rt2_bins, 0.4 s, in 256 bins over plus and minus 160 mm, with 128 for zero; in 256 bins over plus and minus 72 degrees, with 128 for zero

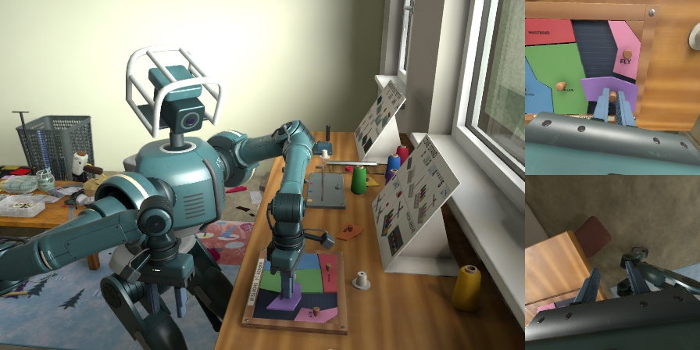R 300 -351 103, 0 1 -100, -95 -31 0, 46. L 450 -124 59, 0 0 -100, 22 -98 0, 13. Base. Camera 855 -855 676, -50 78 -37, 85 53 -2

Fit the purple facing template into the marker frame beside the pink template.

0 128 128 128 128 128 128 148 128 127 122 128 128 127 255 128 128 128
